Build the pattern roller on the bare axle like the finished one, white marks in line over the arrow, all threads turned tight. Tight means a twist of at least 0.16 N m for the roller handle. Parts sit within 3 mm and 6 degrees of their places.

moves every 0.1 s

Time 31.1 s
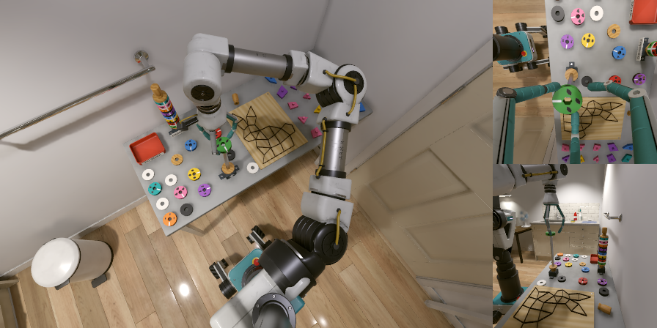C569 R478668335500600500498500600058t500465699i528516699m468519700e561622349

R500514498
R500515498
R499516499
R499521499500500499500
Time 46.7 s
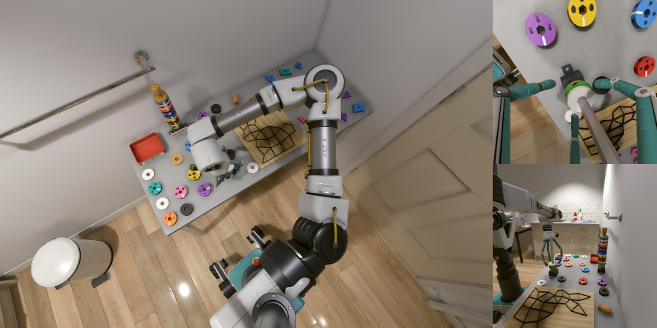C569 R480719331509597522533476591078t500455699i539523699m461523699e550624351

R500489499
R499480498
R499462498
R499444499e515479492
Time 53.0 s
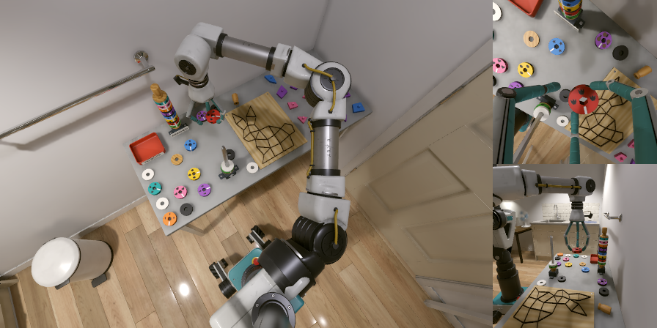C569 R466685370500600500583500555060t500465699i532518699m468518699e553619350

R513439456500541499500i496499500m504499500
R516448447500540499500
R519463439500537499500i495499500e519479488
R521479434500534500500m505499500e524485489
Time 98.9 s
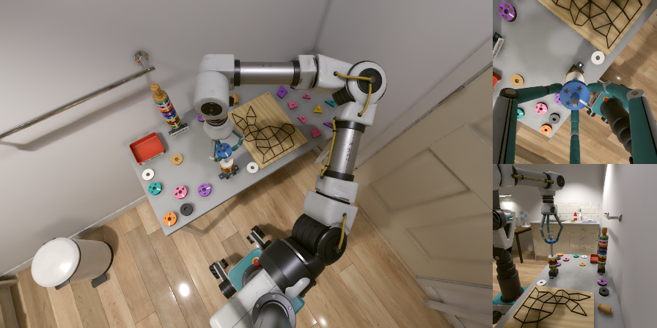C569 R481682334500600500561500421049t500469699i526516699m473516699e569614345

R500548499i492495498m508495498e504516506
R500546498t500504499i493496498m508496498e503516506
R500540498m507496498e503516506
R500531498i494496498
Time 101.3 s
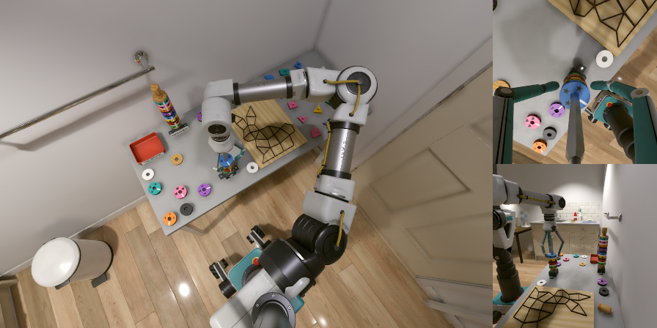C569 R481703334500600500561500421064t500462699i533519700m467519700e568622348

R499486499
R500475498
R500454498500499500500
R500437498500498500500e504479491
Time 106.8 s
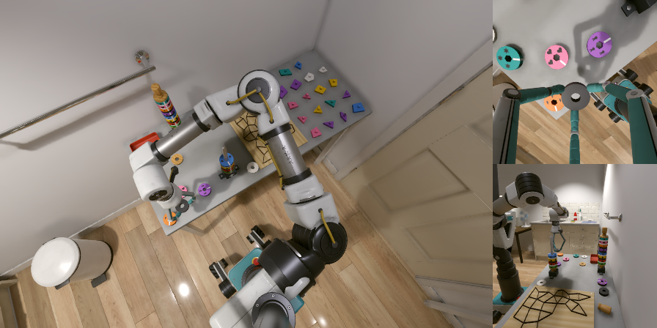C569 R439714294499600500577500436045t500474699i526515699m474515699e509617341

R510418508t500508498
R517420515
R527426524500500499500t500509498i486492496m514493496
R534432531t500510498i484492496m516492496
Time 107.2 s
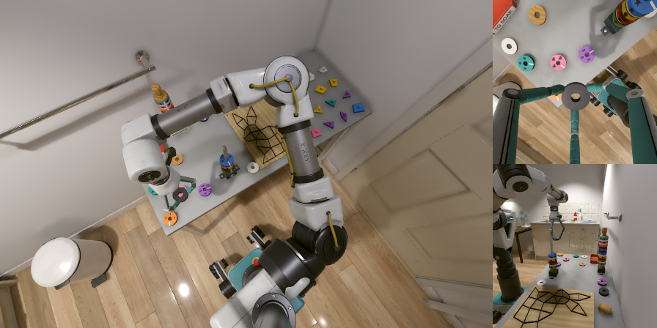C569 R446688300499600500577500436045t500474699i526515699m474515699e522605341

R541440538t500511497i484491495e560489506
R546447543e564494506
R551456548t500510498e566501506
R554464551e566509506
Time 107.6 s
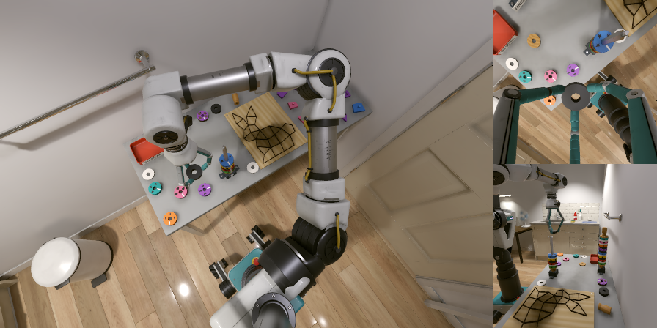C569 R461671315499600500577500436044t500474699i525515699m474515699e543603343

R556475553e565517506
R555485552e561519503
R546494542i484492496e550521503
R533500530e535516501
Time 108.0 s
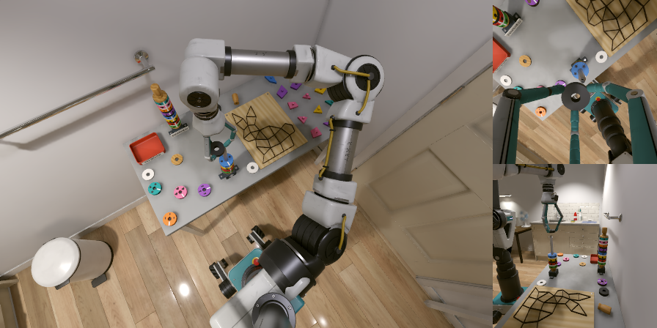C569 R478666331499600499577500436045t500474699i525515699m474515699e563608343

R518502516
Rt500509498i486493496m514493496
hold
hold
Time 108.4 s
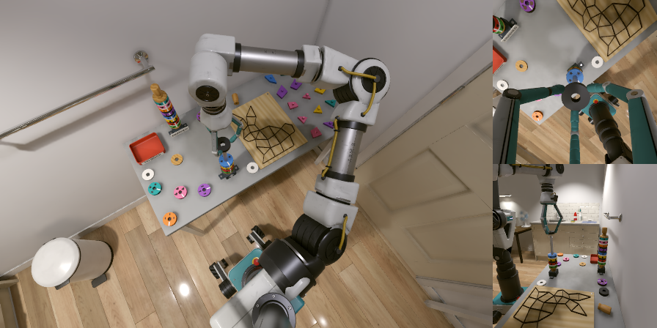C569 R481667334500600500577500436045t500474699i525515699m474515699e568610343

hold
R500499499
R500502499i485493496m515493496
R499507500
R499512500
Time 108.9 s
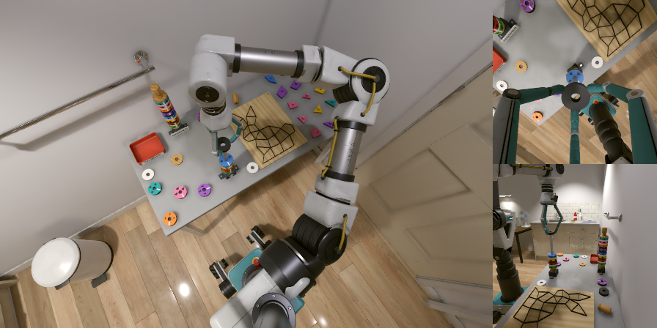C569 R481668334500600500577500436045t500474699i525515699m474515699e568611343

R499514500
R500515499
R500515499
R500518498
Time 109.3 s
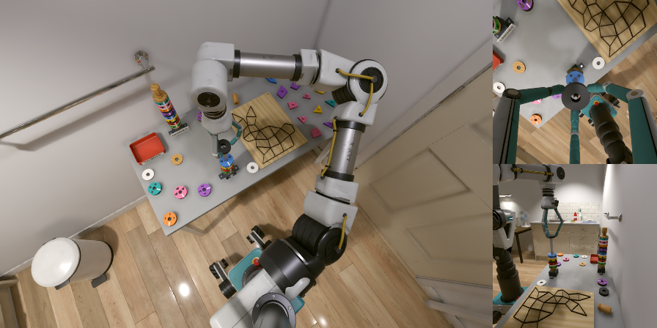C569 R481673335500600500577500436045t500474699i525516699m474515699e568613344

R500523499
R500532499
R500543499e504517506
R500548498m515494496e503517506
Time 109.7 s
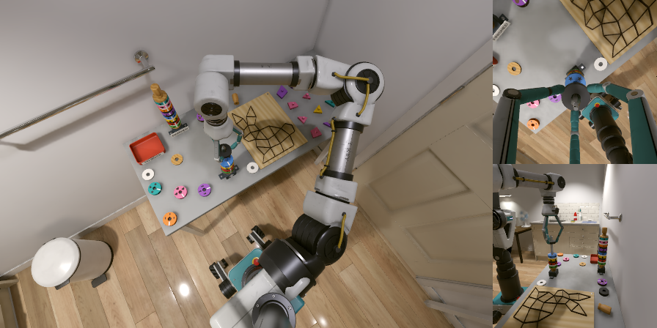C569 R481683335500600500577500436045t500474699i525516699m474515699e568617346

R500545499
R500536498
R500527498
R500517498
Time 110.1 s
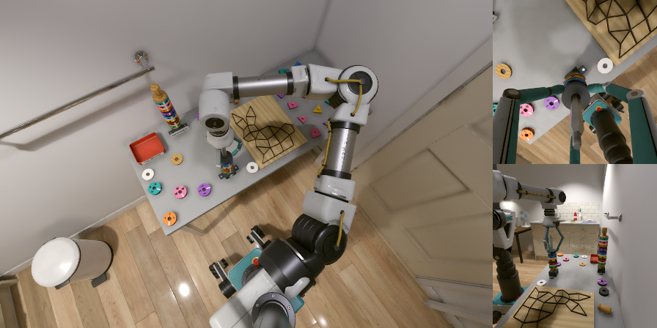C569 R481697335500600500577500436045t500474699i525516699m474515699e568622348

R500508499
R500502499
Ri486492496m516494496
hold
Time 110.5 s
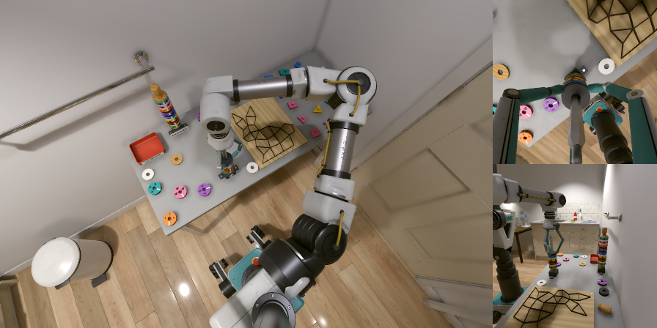C569 R481700335500600500577500436045t500474699i525516699m474515699e568623348

hold
Rt500504499i492496498m508497498
Rt500499500i499500500m500499500
Ri501501500m499500500
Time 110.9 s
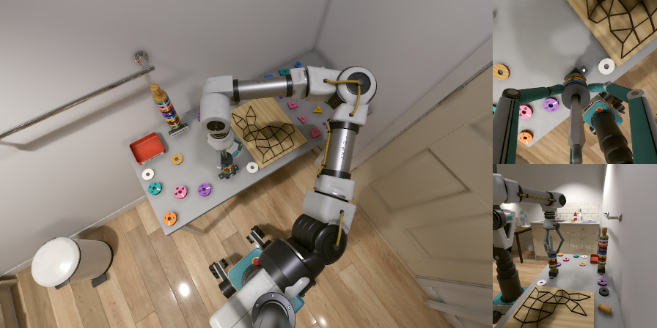C569 R481700335500600500577500436047t500473699i526516699m473516699e568623348

Rt500498500i501501500m499501500
Rt500498500i502501500m499501500
Rt500497500i502501500m498501500
Rt500490500i507504500m493504500
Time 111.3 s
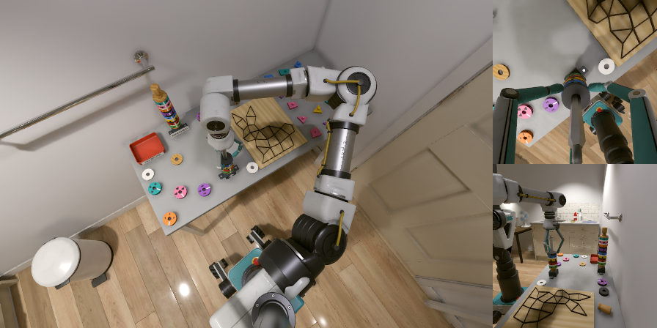C569 R481700335500600500577500436052t500470699i528518699m471517699e568623348

Ri506503500
Rt500493500i505502500m496502500
hold
hold
R500497498
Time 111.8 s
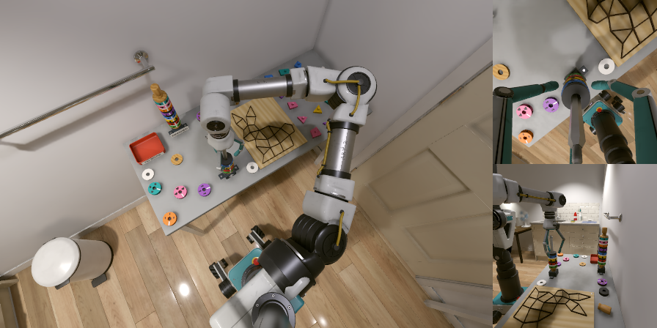C569 R481700335500600500577500436066t500461699i534520699m466520699e568623348

R500491498
R499482498
R499466499
R499448499500499500500e503483493
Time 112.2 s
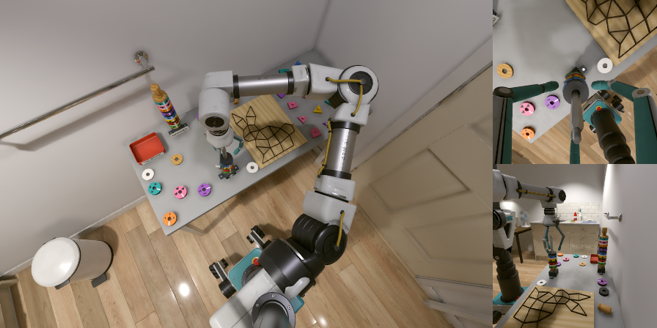C569 R481693335500600500577500436066t500461699i534520699m466520699e568621348

R500434498e502478491
R500428497500498500500e500474489
R498439496
R496460495
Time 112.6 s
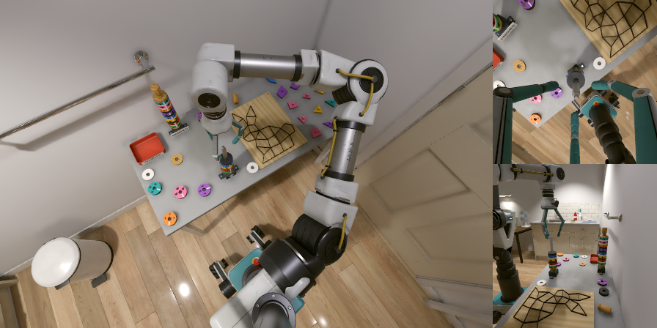C569 R480671335500600500578500437066t500461699i534520699m466520699e568613344

R488478488
R475485477501499500500
R461492466501498500500
R452504458501497500500
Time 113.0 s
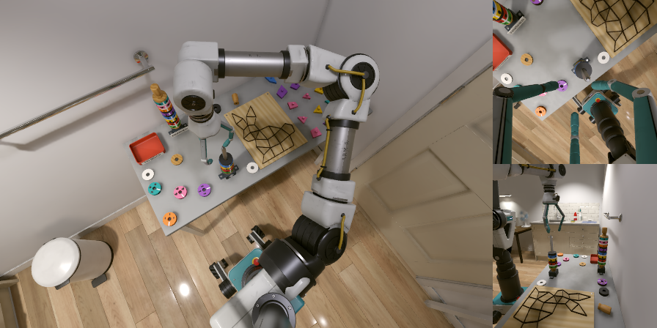C569 R472667327500600501579500438066t500461699i534520699m466520699e560607343

R451523458e449491500
R457543463500498500500e453500502
R467558470499498500500
R476568477
